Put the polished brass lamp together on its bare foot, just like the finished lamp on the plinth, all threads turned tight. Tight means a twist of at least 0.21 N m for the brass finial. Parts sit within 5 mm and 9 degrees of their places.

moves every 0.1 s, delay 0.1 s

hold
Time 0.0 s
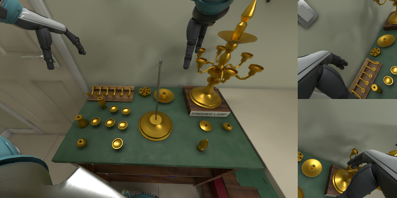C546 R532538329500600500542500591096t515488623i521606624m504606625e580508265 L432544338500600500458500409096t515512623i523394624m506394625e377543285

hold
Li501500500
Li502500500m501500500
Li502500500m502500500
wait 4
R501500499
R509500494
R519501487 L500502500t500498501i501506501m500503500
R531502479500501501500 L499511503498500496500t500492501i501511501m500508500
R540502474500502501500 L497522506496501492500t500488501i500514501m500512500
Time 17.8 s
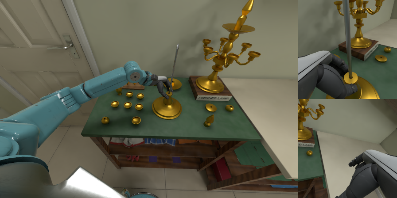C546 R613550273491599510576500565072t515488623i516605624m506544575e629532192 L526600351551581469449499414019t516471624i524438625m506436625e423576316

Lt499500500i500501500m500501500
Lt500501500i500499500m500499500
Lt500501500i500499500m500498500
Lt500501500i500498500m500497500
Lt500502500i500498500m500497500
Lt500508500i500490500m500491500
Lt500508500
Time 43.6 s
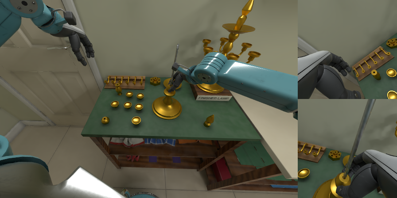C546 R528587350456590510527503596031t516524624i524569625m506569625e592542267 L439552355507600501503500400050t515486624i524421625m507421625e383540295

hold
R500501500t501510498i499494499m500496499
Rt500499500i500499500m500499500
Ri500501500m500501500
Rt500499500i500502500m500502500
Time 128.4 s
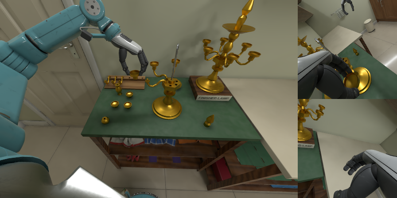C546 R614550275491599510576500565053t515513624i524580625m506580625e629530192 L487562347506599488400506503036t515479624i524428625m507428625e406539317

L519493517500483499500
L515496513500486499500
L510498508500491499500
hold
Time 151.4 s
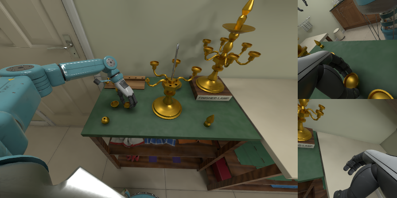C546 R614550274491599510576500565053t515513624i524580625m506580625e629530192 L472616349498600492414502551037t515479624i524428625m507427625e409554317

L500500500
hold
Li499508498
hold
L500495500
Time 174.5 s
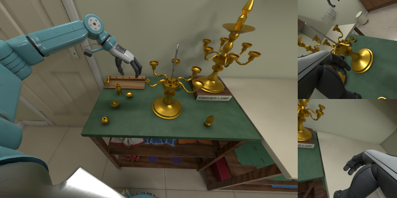C546 R614550274491599510576500565053t515513624i524580625m506580625e629530192 L477579365507599510402505519060t515490624i524416625m506416625e404538315

L489535514492482501500
L491535512492482501500
L492535511492483500500
L495531508493485500500
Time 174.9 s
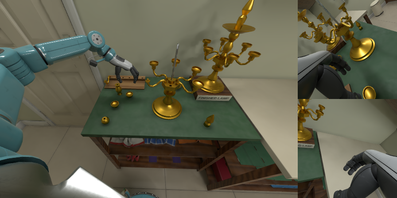C546 R614550275491599510576500565053t515513624i524580625m506580625e629530192 L472593370504600500400504493060t515490624i524416625m506416625e403542315

L497524505495489500500
L498514502497493500500
L499507501
hold
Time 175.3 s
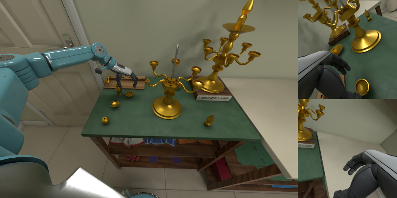C546 R614550274491599510576500565053t515513624i524580625m506580625e629530192 L471603372504600492403502476060t515490624i524416625m506416625e404546315

hold
hold
L501510498e501500501
L502520497
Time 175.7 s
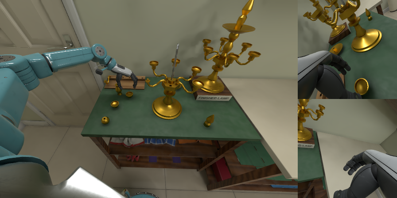C546 R614550275491599510576500565053t515513624i524580625m506580625e629530192 L471604372505600492403503476060t515490624i524416625m506416625e404546315

L502523498
L501521498501499500500t500497500i500503500m500503500
L501518499t500495500i500502500m500502500
L501516499t500498500i500502500m500502500
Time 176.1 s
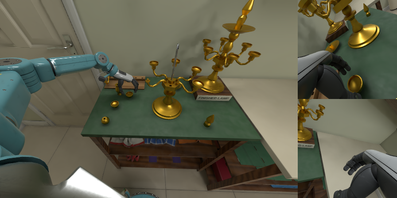C546 R614550274491599510576500565053t515513624i524580625m506580625e629530192 L471613371505600492403503475057t515489624i524417625m506417625e405548316

L501509499t500496500i500502500m500502500
Lt500501500i500501500m500501500
Lt500501500
Lt500498500i500503500m500503500
Lt500495500i500505500m500505500
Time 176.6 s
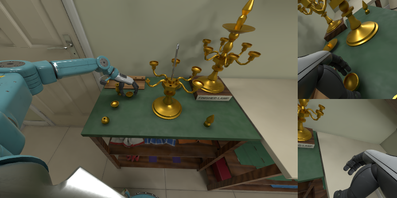C546 R614550275491599510576500565053t515513624i524580625m506580625e629530192 L471616371505600493403503475053t515487624i524419625m506419625e405550316

Li500505500m500505500
Lt500496500i500505500m500505500
Lt500496500i500505500m500505500
Lt500496500i500505500m500505500
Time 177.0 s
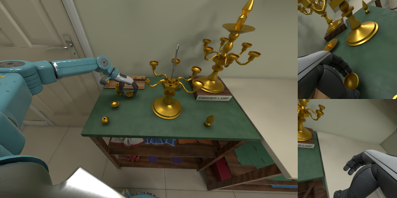C546 R614550275491599510576500565053t515513624i524580625m506580625e629530192 L471616371505600493403503475043t515483624i524424625m506424625e405550316

Lt500496500i500505500m500505500
Lt500498500i500501500m500501500
Lt501491498i499503499m500503498
Lt501485497i499505499m500506498
Lt501484497i499507499m500507498
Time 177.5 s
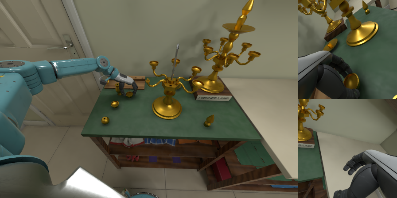C546 R614550275491599510576500565053t515513624i524580625m506580625e629530192 L471616371505600493403503475038t515481625i524428625m506428625e405550316

L500500500t501484497i499508499m500509498
hold
Lt500489498i500506499m500507498
Lm500506498
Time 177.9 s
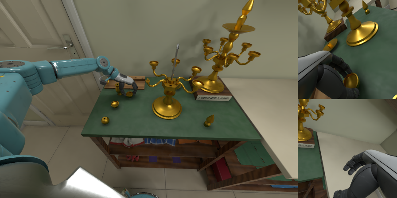C546 R614550275491599510576500565053t515513624i524580625m506580625e629530192 L471616371505600493403503475036t515479624i524428625m506428625e405550316

hold
L500494500
L500484500
L502472498
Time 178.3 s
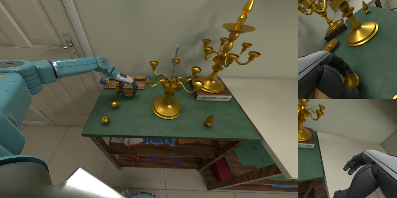C546 R614550274491599510576500565053t515513624i524580625m506580625e629530192 L471614371505600493403503475036t515480624i524428625m506428625e405549315

L507464493499501499500
L511458488t501487498i499506499m500507498e494483497
L515454483t502486497i499507498m500508498e493481496
L517451480500500499500t502484497e494482496
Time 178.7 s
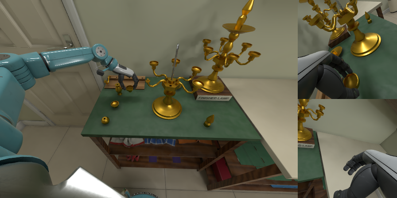C546 R614550275491599510576500565053t515513624i524580625m506580625e629530192 L475599367505600492403503475036t515480624i524428625m506428625e403545314

L519451480e496485497
L520450481i499507499e501484500
L522452481499501499500e504485502
L525452483499501498500e508483504
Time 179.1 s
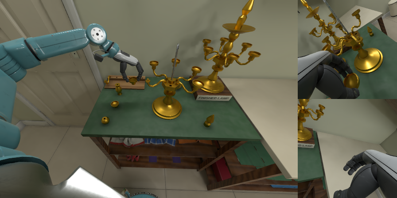C546 R614550275491599510576500565053t515513624i524580625m506580625e629530192 L483579359506600493403504475036t515479624i524428625m507428625e401538313

L528455485499500498500e515482508
L528460490
L523471494
L515482498500500499500
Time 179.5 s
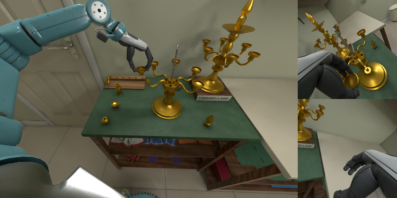C546 R614551275491599510576500565053t515513624i524580625m506580625e629530192 L494562354508599492403506475036t515479624i524428625m507428625e406531316

L507492499
hold
hold
hold
L502501491499500500500
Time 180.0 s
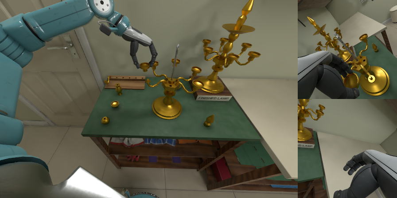C546 R614551275491599510576500565053t515513624i524580625m506580625e629530192 L497558353509599492403507476036t515479624i524428625m507428625e409529317

L505501482498500500500
L507501477497500500500
L507502479
L504506486498500500500
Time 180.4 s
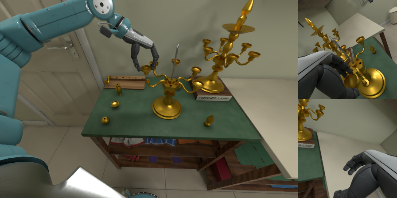C546 R614551275491599510576500565053t515513624i524580625m506580625e629530192 L498559347509599489403506475036t515479624i524428625m507428625e408529317

L502509494
L500509499
L500508500
L500508500
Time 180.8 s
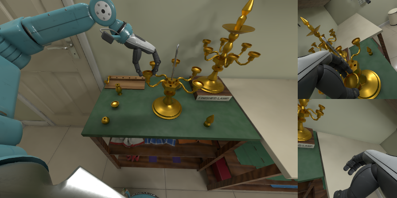C546 R614551275491599510576500565053t515513624i524580625m506580625e629530192 L499562344509599488403505475036t515479624i524428625m507428625e408530317

L500507499
L500504500
hold
L500500500
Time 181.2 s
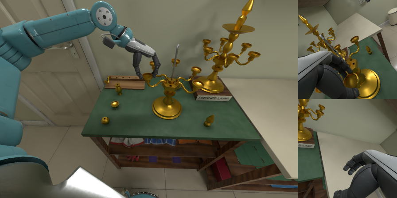C546 R614551275491599510576500565053t515513624i524580625m506580625e629530192 L499564344509599488403506475036t515479624i524428625m507428625e407531317

hold
hold
L500500500t501492499i499504499m500504499
Lt500501500i500501500m500501500
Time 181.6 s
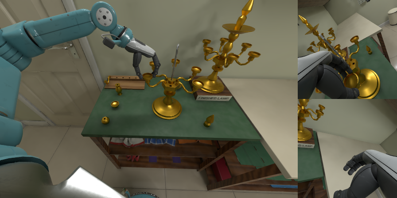C546 R614551275491599510576500565053t515513624i524580625m506580625e629530192 L499565344509599488403506475036t515479624i524428625m507428625e407531317

Li500499500m500499500
Lt500501500i500498500m500498500
Lt500501500i500497500m500497500
Lt500502500i500497500m500497500
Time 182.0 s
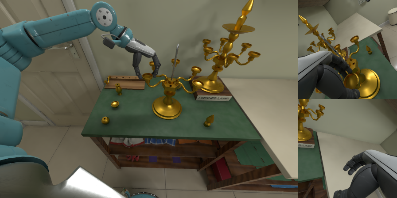C546 R614551275491599510576500565053t515513624i524580625m506580625e629530192 L499565344509599488403506475040t515482625i524427625m507426626e407531317

Lt500508500i500492500m500492500
Lt500507500
Lt500504500
hold
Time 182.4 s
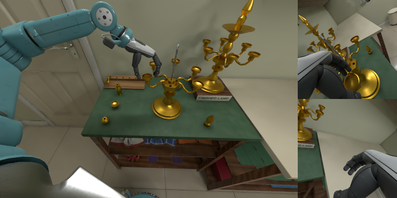C546 R614551275491599510576500565053t515513624i524580625m506580625e629530192 L499565344509599488403506475054t515488625i524419625m507419626e407531317

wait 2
L500494501
L499483502e500492499
L498476503t500493500i500506500m500506500e502488499
L497476504t500488500i500511500m500512500
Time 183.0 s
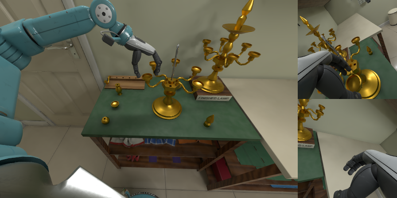C546 R614550275491599510576500565053t515513624i524580625m506580625e629530192 L499561344509599488403506475055t515489625i524418625m507418626e407529316

L493483508501502500500t500487500i500512500m500513500
L487494515503504501500t500496500i500504500m500504500
L479504525504506501500t500495499i499503500m500502499
L472509535505508501500t500499500i500503500m500503500
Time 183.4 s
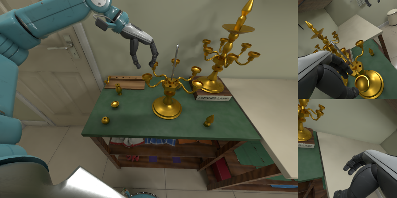C546 R614551275491599510576500565053t515513624i524580625m506580625e629530192 L496555348508599489403506478032t515477625i524430625m507430626e408527317

L468513540506509501500t500499500i500501500m500502500
L468517541507508502500t500494499i500504499m500504499
L469520540508508502500t500498500i500502500m500502500
L470524538510507502500t500497499m500502499e501505501
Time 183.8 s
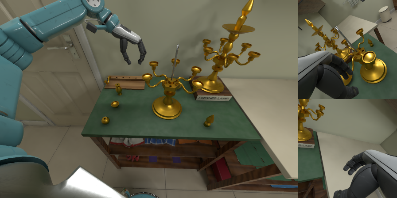C546 R614551275491599510576500565053t515513624i524580625m506580625e629530192 L484560363506600496401506490028t515475624i524432625m507432625e408531317

L469528535511506501500t501492498i499504499m500504499
L467530531512505501500t500499500i500501500m500501500
L466533527513504501500t500496499i500502499m500502499
L465534525514503501500t499504501i500498501m500498501
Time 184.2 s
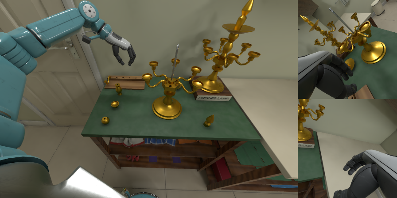C546 R614551275491599510576500565053t515513624i524580625m506580625e629530192 L471571378505599510400505500018t516468623i523435625m507436624e408535317

L463534522515502501500
L461534520516501501500
L460534518517501501500
L460533517517501501500
